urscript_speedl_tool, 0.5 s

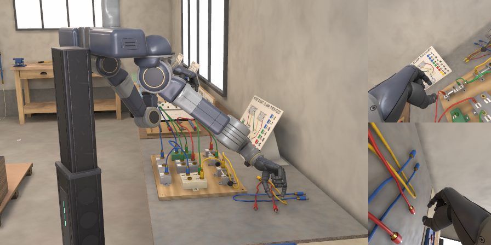R 327 611 1351, -1 71 -71, 99 -8 -9, 14, tips 15 27 124, 16 67 125, 7 43 74, -10 40 66, -21 39 60. L 27 324 1825, 14 99 3, -98 15 -12, 14, tips 15 -27 124, 15 -68 126, 7 -44 74, -10 -41 65, -21 -39 59. Base. Camera 1524, 0 25 97, 100 1 0

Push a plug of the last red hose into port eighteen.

speedl(in_tool([0.011, -0.001, 0.010, 0.00, 0.00, 0.00]), a=5) # right
rq_move(219) # right
set_thumb([0.000, 0.000, 0.000]) # right
set_index([0.000, 0.000, 0.000]) # right
set_middle([0.000, 0.000, 0.000]) # right
set_ring([0.000, 0.000, 0.000]) # right
set_little([0.000, 0.000, 0.000]) # right
speedl(in_tool([0.009, 0.010, -0.005, 0.00, 0.00, 0.00]), a=5) # left
rq_move(217) # left
set_thumb([0.000, 0.000, 0.000]) # left
set_index([0.000, 0.000, 0.000]) # left
set_middle([0.000, 0.000, 0.000]) # left
set_ring([0.000, 0.000, 0.000]) # left
set_little([0.000, 0.000, 0.000]) # left
set_base([0.000, 0.000, 0.000])
